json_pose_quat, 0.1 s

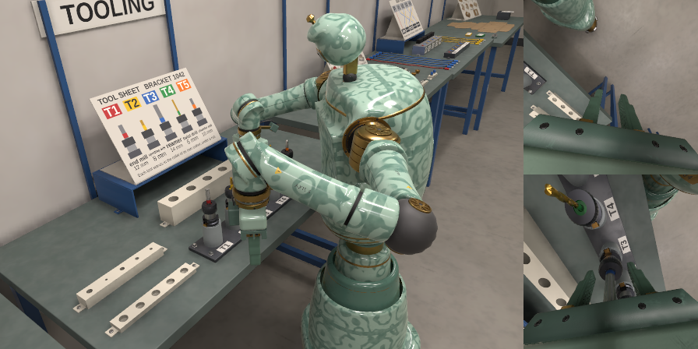R 364 -45 972, 0 0 -100, -67 75 0, 58. L 368 456 1064, 0 0 -100, 0 100 0, 30. Base. Camera 367 1116 1602, -2 -88 -48, -100 5 -4
{"right": {"position": [0.364, -0.045, 0.972], "rotation": [0.000, -0.356, 0.934, 0.000], "gripper": 0.058}, "left": {"position": [0.368, 0.456, 1.064], "rotation": [0.001, 0.002, 1.000, 0.000], "gripper": 0.030}, "base": [0.000, 0.000, 0.000]}

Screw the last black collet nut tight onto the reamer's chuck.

{"right": {"position": [0.365, -0.044, 1.006], "rotation": [0.000, -0.357, 0.934, 0.000]}}
